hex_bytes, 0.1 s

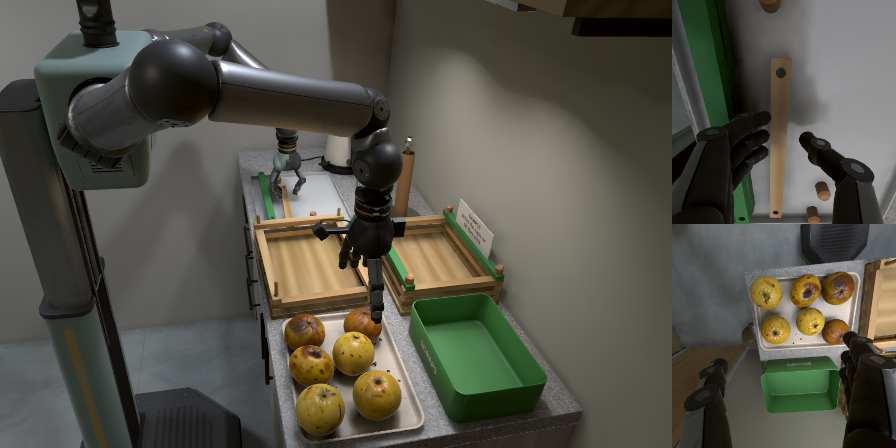R 79 560 705, 0 100 0, -21 0 98, 126, tips 0 -75 145, 23 74 147, 0 74 147, -23 74 147. L -124 819 1524, 0 100 0, 99 0 14, 34, tips 0 27 145, 23 -23 147, 0 -24 146, -23 -25 146. Base. Camera 863, 3 53 85, 100 -5 0

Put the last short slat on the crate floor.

8017FB8018008008000008008008008008008008008008008008008008047E380C850809805BC3800800800800800800800800800800800800800800800
